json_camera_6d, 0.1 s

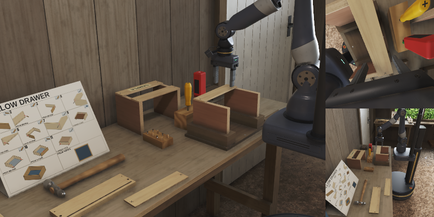R 263 -114 1699, 2 93 36, -72 -23 65, 72. Base. Camera 714, -3 -93 -36
{"arm": {"position": [0.263, -0.114, 1.699], "rotation": [-0.689, 0.274, -0.670, -0.724, -0.231, 0.650], "gripper": 0.072}, "base": [0.000, 0.000, 0.000]}

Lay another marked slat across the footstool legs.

{"arm": {"position": [0.239, -0.103, 1.656], "rotation": [-0.696, 0.212, -0.686, -0.718, -0.227, 0.658], "gripper": 0.072}, "base": [0.000, 0.000, 0.000]}
